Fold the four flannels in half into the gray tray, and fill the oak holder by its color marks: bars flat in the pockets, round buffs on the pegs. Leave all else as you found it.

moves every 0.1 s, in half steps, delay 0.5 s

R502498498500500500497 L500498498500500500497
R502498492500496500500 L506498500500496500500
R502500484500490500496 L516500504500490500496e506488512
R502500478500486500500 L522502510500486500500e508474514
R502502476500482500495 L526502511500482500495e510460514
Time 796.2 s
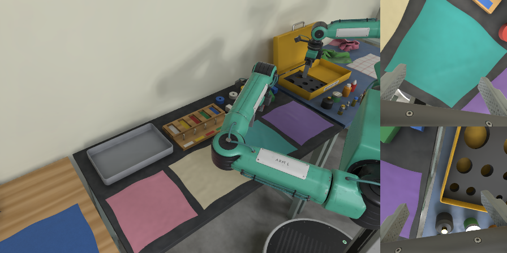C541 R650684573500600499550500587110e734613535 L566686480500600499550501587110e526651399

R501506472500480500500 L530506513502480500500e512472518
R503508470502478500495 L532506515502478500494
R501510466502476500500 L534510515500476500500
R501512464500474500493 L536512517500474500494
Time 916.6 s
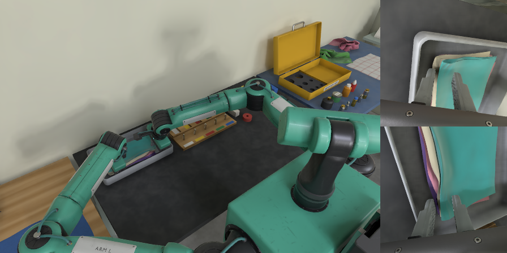C541 R459713464479593529444464575026e562646468 L420714435479594529444465575026e413659328

R508458490496500496500e496478494 L510458492496500496500
R508462494496500498500 L508460492494500496500
R506466496494500498500 L506466494494500496500
R506472496494500496500 L506472496494500498500
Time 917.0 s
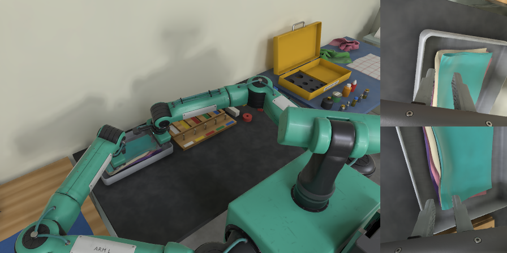C541 R461705462482595525443469576026e562642468 L422706433482595525444469576026e413655328

R504480498 L504480498496500498500
hold
R502498498500500500500
hold
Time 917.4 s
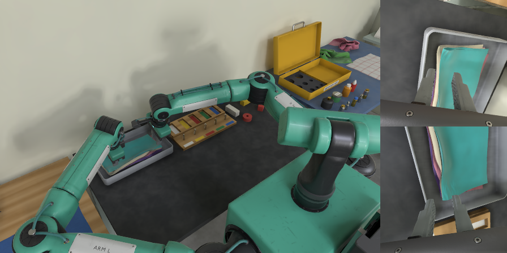C541 R462697460484596522442473577026e563638467 L423697431485596522443473577026e413652328

R504498500
hold
hold
R502498502
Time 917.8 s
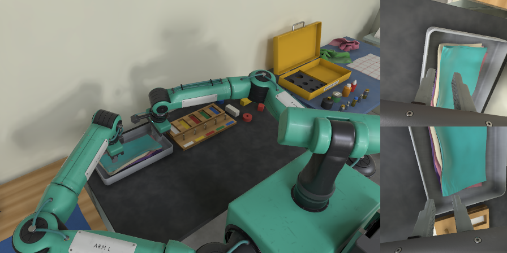C541 R463694460486597520442476578026e562637467 L423694431486597520442476578026e413651329

hold
R504498500
hold
hold
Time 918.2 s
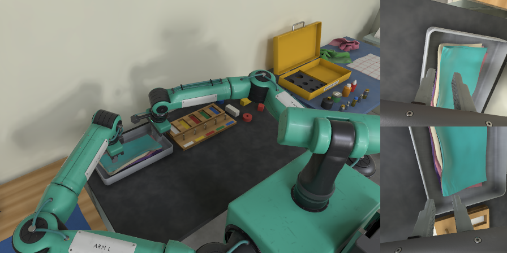C541 R463694460486597519442476578026e563637467 L423694431486597519442476578026e413651329

B501499500
B503491500
B508478501
B513465502
B516456502
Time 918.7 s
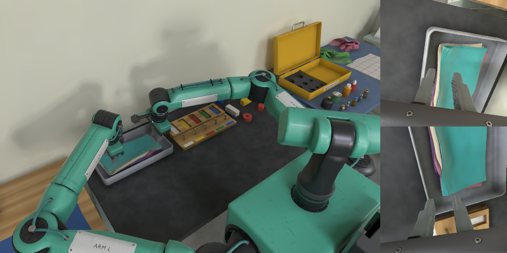C541 R463694460486597520442476578026e563637467 L423694431486597520442476578026e413651329

B518449503
B520445503
B521444503
B519448503
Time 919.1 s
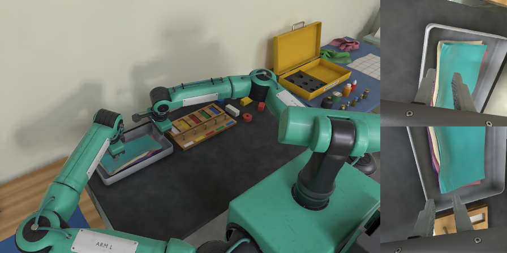C541 R466694465486597520442476577026e568637475 L426694435486597520442476578026e418651337

B516456502
B512466501
B508478501
B504490501
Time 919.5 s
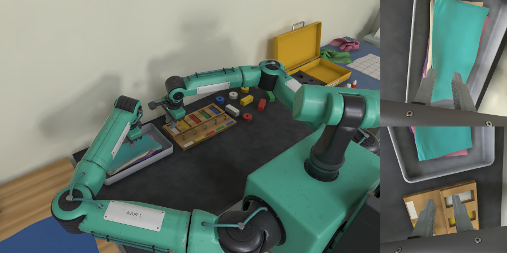C541 R479694485485597519441476577026e580637495 L440694455486597519442476577026e432651356

hold
hold
hold
hold
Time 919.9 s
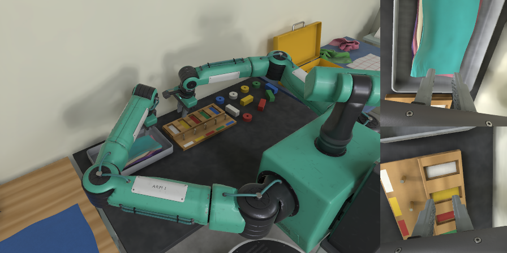C541 R489694500485597519441476577026e589637509 L450694470485597519441476577026e441651368

hold
hold
hold
R514498506498508500500 L504496488
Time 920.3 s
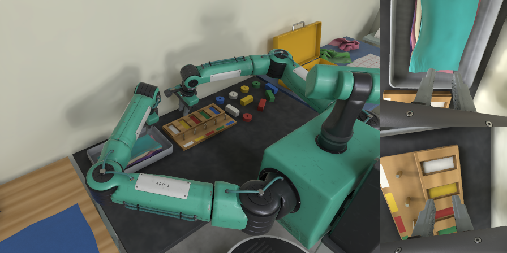C541 R489694500485597519441476577026e589637510 L450694470486597519441476577026e442651369

R524498512498514500503 L504494478498500498500
R530498515498518500500 L503492472
R534498517496520500500 L503492470498500498500
R536498519496524502500 L503494466496500498500
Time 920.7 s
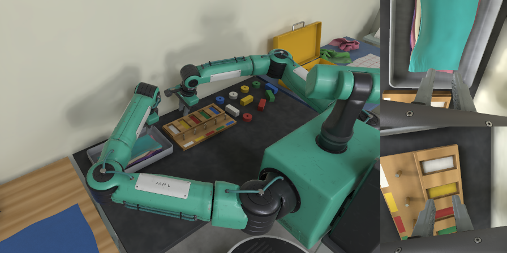C541 R489694501485597519441476577026e589637510 L450694471486597519441476577026e442651369

R538500521496526502500 L503492462496500498500
R542500523494528500500 L505492458496500498500
R546500525494528500504e532500515 L503492454496500498500
R548502525494530500500e536498515 L503492454496502498500
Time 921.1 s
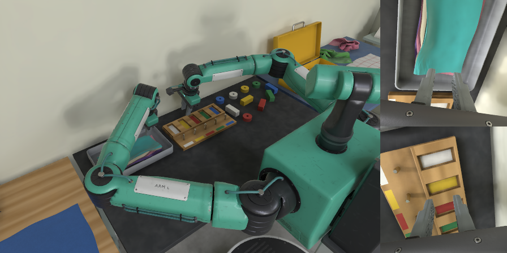C541 R494694503488597519449477583029e593637512 L450693466487597518441477577026e441651364

R551502527494532500500 L503490452496502496500
R553504529494534500500 L503490450494500496500
R553504529494534500504 L505490448494500496500
R553506529494534500500 L505488448496500496500
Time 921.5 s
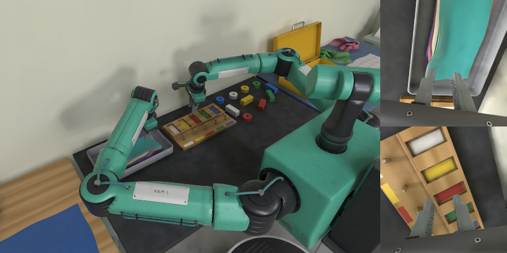C541 R502694508490598518468480592030e601637516 L451692457488598516440481578026e440651357

R555508529494536500500 L503488446496500496500
R555510531492536500500e546508513 L503490446494500498500
R555510529492536500504e544506511 L503490448494500498500
R555512529494536500500e540506509 L505490448494500496500
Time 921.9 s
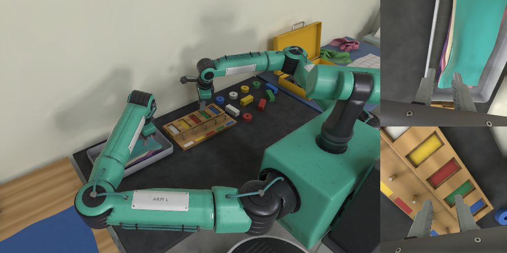C541 R513695514494599515491484598037e610638519 L451691447491599512440485579026e440650348

R553514529494534500500 L503490446494500496500
R551514527494532502500 L503490448496500496500
R549516527494532502503 L503490452496500496500
R546516525494532500500 L505490454
